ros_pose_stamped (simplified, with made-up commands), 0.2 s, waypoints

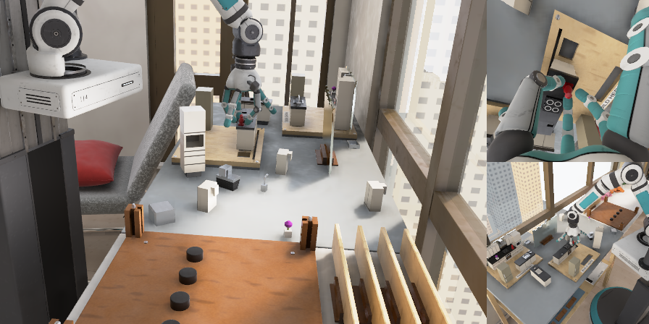R 435 309 104, -2 -3 -100, -96 28 1, 27, tips 0 -22 146, 112 -36 130, 13 17 147, -12 17 147, -111 -36 131. Base. Camera 927 -974 518, -33 87 -37, 93 36 4
pose: {position: {x: 0.4349, y: 0.3090, z: 0.1035}, orientation: {x: 0.599, y: -0.801, z: 0.004, w: 0.018}}
gripper: {position: 0.0269}
thumb: {thumb_x: 0.0000, thumb_y: -0.0216, thumb_z: 0.1462}
index: {index_x: 0.1121, index_y: -0.0361, index_z: 0.1296}
middle: {middle_x: 0.0125, middle_y: 0.0175, middle_z: 0.1468}
ring: {ring_x: -0.0125, ring_y: 0.0171, ring_z: 0.1466}
little: {little_x: -0.1105, little_y: -0.0360, little_z: 0.1313}
base: {forward: 0.0000, left: 0.0000, turn_left: 0.000}

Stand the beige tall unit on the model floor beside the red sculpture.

pose: {position: {x: 0.4342, y: 0.3089, z: 0.1049}, orientation: {x: 0.599, y: -0.801, z: 0.004, w: 0.018}}
gripper: {position: 0.0270}
thumb: {thumb_x: 0.0000, thumb_y: -0.0217, thumb_z: 0.1462}
index: {index_x: 0.1126, index_y: -0.0361, index_z: 0.1292}
middle: {middle_x: 0.0125, middle_y: 0.0177, middle_z: 0.1468}
ring: {ring_x: -0.0125, ring_y: 0.0173, ring_z: 0.1465}
little: {little_x: -0.1132, little_y: -0.0368, little_z: 0.1287}
base: {forward: 0.0003, left: 0.0000, turn_left: 0.000}
